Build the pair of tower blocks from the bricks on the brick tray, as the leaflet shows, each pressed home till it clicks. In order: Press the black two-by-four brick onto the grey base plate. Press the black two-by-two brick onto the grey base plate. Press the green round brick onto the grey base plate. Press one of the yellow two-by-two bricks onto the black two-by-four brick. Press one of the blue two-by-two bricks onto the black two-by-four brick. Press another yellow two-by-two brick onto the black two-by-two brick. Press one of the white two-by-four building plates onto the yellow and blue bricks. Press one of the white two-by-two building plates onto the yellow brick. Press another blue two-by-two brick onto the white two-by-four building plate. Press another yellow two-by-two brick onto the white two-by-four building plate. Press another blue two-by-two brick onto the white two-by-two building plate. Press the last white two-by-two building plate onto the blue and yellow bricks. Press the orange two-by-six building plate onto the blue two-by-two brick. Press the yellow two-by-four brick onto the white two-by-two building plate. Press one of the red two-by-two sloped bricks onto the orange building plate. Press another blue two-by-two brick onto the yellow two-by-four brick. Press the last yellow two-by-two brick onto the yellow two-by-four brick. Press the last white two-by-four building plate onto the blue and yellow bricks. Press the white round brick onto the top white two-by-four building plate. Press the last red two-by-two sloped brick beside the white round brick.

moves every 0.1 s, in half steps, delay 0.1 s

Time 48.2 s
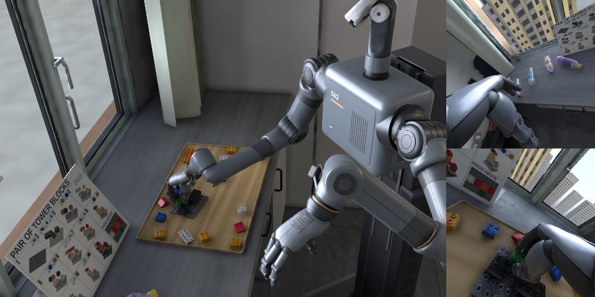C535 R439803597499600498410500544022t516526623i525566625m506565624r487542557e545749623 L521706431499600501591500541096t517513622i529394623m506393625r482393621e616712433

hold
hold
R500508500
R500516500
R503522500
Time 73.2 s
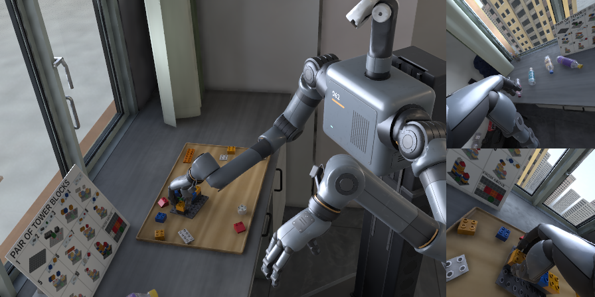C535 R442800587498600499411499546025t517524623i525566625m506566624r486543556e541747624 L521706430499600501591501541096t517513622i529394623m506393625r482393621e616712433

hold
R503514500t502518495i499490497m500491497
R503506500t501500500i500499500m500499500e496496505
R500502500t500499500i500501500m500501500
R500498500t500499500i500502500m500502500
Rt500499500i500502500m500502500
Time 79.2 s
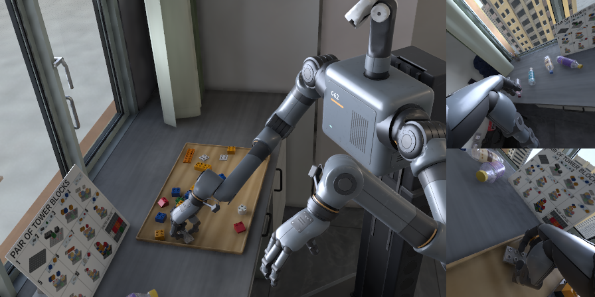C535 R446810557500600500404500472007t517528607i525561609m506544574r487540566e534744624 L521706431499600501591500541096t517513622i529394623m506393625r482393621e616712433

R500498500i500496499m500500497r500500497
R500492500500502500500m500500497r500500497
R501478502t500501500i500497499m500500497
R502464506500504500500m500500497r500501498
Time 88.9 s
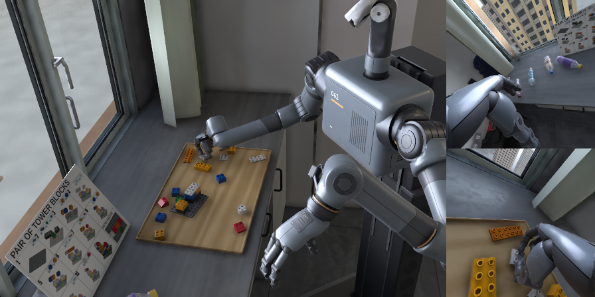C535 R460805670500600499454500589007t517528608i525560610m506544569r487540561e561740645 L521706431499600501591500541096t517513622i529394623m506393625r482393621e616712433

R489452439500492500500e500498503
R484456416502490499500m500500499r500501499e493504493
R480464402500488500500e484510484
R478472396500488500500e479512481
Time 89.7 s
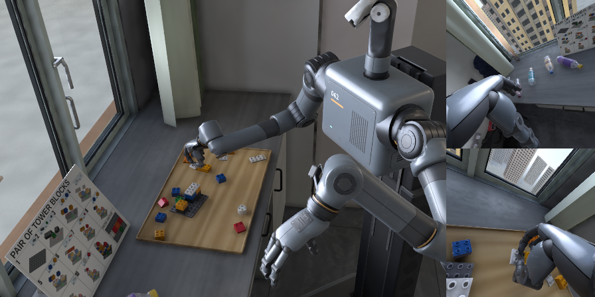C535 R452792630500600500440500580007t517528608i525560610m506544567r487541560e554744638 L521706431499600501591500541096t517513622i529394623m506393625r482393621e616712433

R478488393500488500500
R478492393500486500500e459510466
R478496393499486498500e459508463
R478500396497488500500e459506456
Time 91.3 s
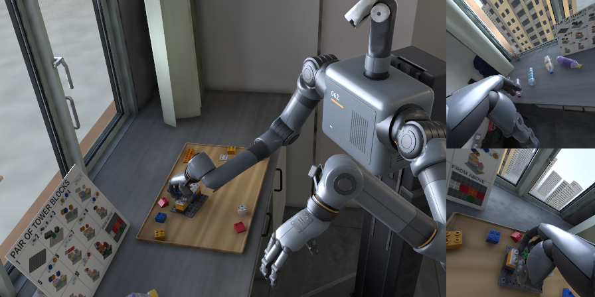C535 R442796588499600500427500568007t517528608i525560610m506544567r487541560e538748619 L521706431499600501591500541096t517513622i529394623m506393625r482393621e616712433

R497508510
R497508507
R499508506
R499506506
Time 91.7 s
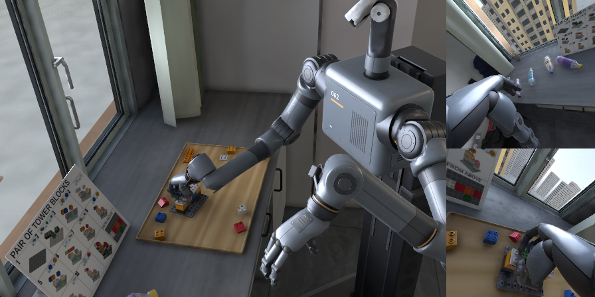C535 R442798590498600500427498568007t517528608i525560610m506544567r487541560e538748620 L521706431499600501591500541096t517513622i529394623m506393625r482393621e616712433

R499506506
hold
hold
hold
R500500500
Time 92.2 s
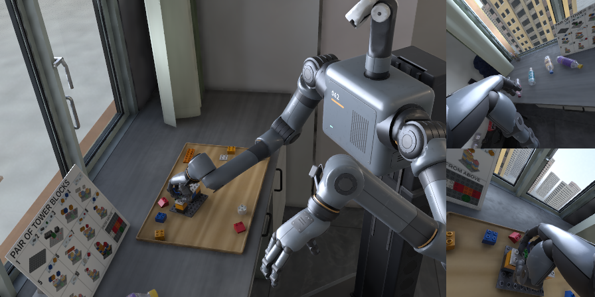C535 R442798590498600500427498568007t517528608i525560609m506544567r487541560e538748620 L521706431499600501591500541096t517513622i529394623m506393625r482393621e616712433

R502494499
R501492494
R500494490
R501500494
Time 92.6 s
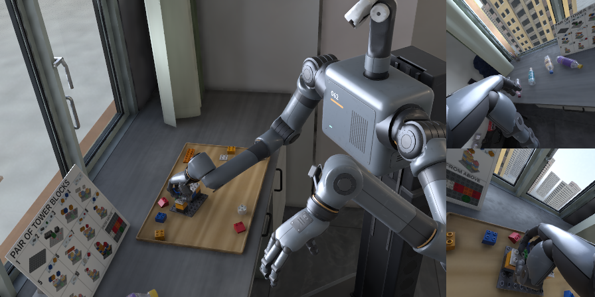C535 R442797590498600500427498568007t517528608i525560610m506544567r487541560e538748619 L521706431499600501591500541096t517513622i529394623m506393625r482393621e616712433

R498504501
R497508507
R497506507500502500500
R499504506
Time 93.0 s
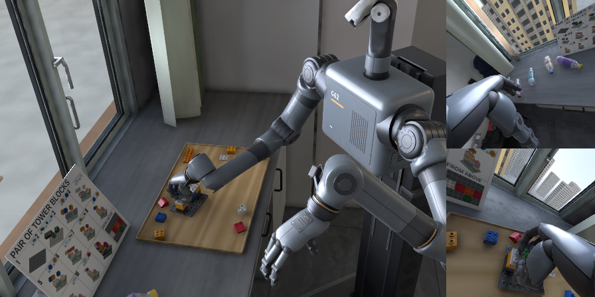C535 R441798590498600500427498569007t517528608i525560610m506544567r487541560e538748619 L521706431499600501591500541096t517513622i529394623m506393625r482393621e616712433

hold
hold
Rt502503499i500495497
hold
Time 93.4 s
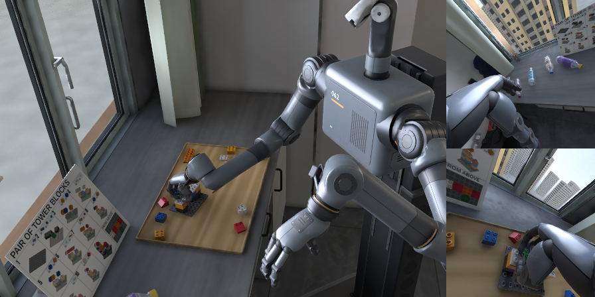C535 R441798590498600500428498569007t517528608i525560609m506544567r487541560e538748619 L521706431499600501591500541096t517513622i529394623m506393625r482393621e616712433

R500498500
R500494500
R503492498500500503500
R506494498498500504500
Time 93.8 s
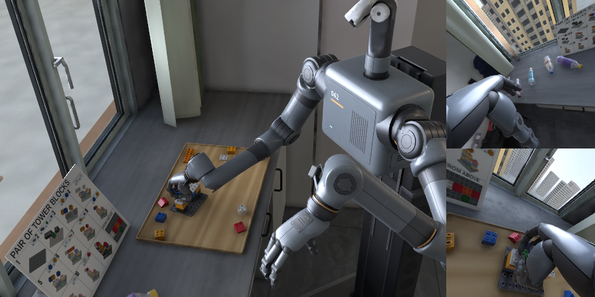C535 R441797590497600500428498569007t517528608i525560609m506544567r487541560e538748620 L521706431499600501591500541096t517513622i529394623m506393625r482393621e616712433

R504500499
R501506504
R497508507
R497508507
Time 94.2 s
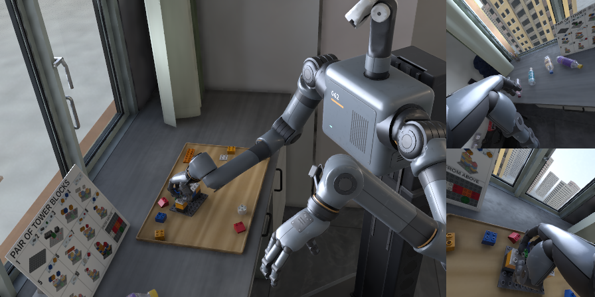C535 R442797591496600499428498569007t517528608i525560609m506544567r487541560e539748620 L521706431499600501591500541096t517513622i529394623m506393625r482393621e616712433

hold
R501502502
hold
hold
R501508502
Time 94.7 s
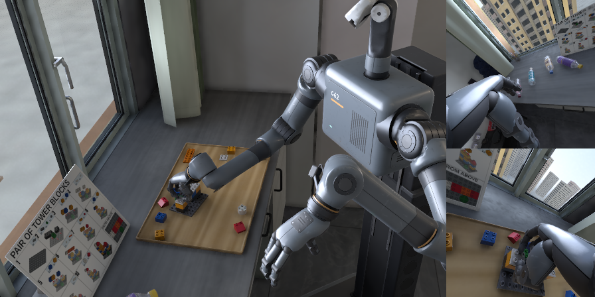C535 R442798591496600499428498569007t517528608i525560609m506544567r487541560e539748620 L521706431499600501591500541096t517513622i529394623m506393625r482393621e616712433

R503516500e499498506
R503522500
R504526502
R504526502
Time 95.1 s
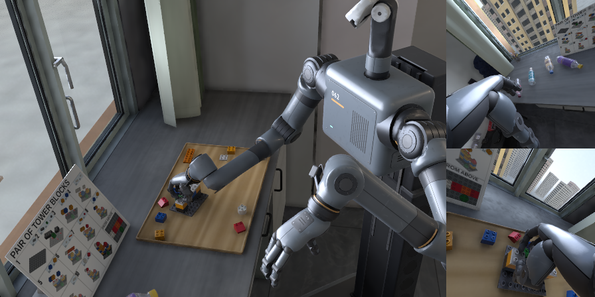C535 R442799591496600499428497569007t517529607i525561609m506544567r487541560e539747621 L521706431499600501591500541096t517513622i529394623m506393625r482393621e616712433

R502524503
Rt500502500i499495499
hold
R502522503i499496499
R501510502t500501500i500499500
R498496501t500499500i500501500
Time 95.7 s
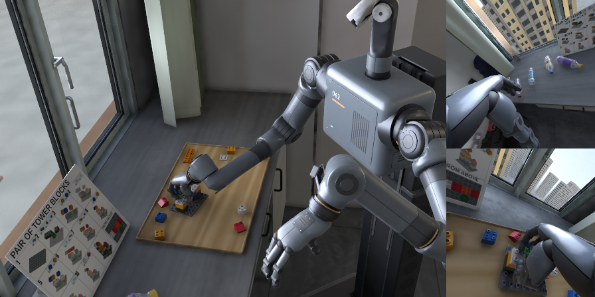C535 R442799591495600499428497569007t517529607i525561609m506544567r487541560e539748621 L522706430499600501591501541096t517513622i529394623m506393625r482393621e616712433

R498474501t500498500
R500454500t500497500i500502500
R502464499t500495500i500506500m500500502r500500501
Rt500493501i501509500m500500504r500499504
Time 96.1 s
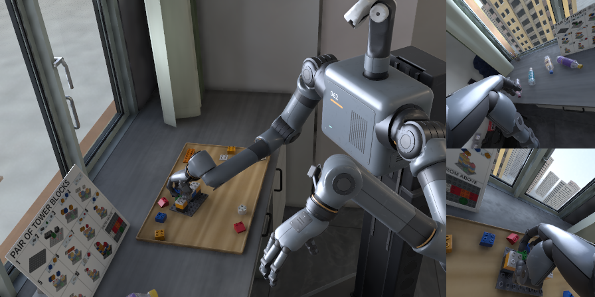C535 R442793591497600499428498569010t517527607i525563609m506544567r487541560e539747621 L521706431499600501591500541096t517513622i529394623m506393625r482393621e616712433

Rt500495501m500500505r500499505
Rm500500505r500499505
R498500501
Rm500500502r500500502
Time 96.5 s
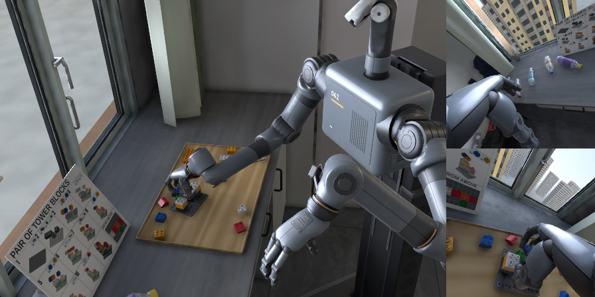C535 R442793591497600499428498569020t517521608i526571609m506544573r487540565e539747621 L521706431499600501591500541096t517513622i529394623m506393625r482393621e616712433

hold
R500498500
hold
hold
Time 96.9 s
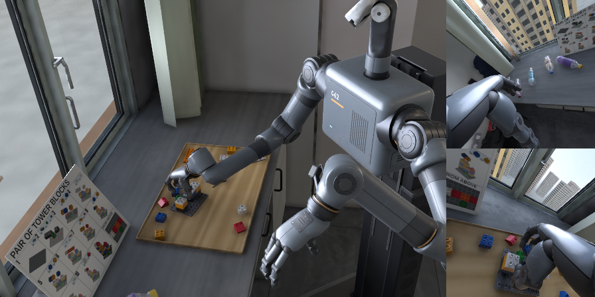C535 R442792591497600499428498569020t517521608i526571609m506544574r487540566e539747621 L521706431499600501591500541096t517513622i529394623m506393625r482393621e616712433

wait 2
Rt500500501i500501502m500500501
Rt500495508i500508510m500501512
Rt500483514i502521515m500510531
Rt500472513i502527512m500539546
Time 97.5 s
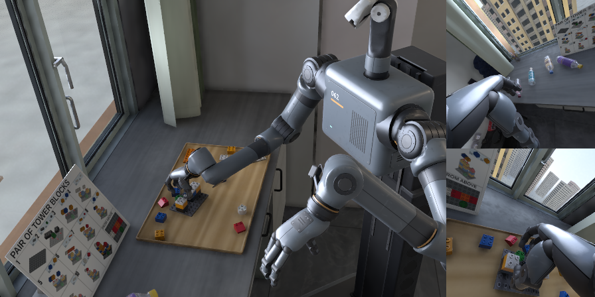C535 R442792591497600499428498569032t517514616i527582620m506545590r487540566e539747621 L521706431499600501591500541096t517513622i529394623m506393625r482393621e616712433

Rt500474506i502521504m500560535
Rm500544516
Rt501493498i500505498m500526501
Rm500511499
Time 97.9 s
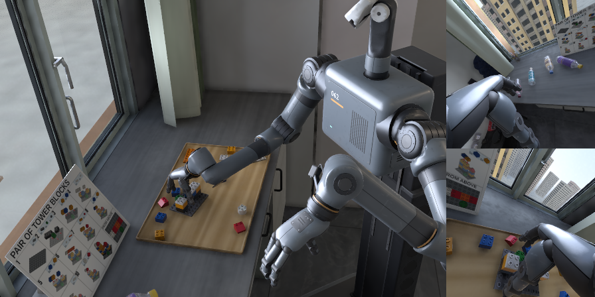C535 R442792591497600499428498569095t517489622i528600625m506600625r487540566e539747621 L521706431499600501591500541096t517513622i529394623m506393625r482393621e616712433

hold
Rt500499500
hold
hold
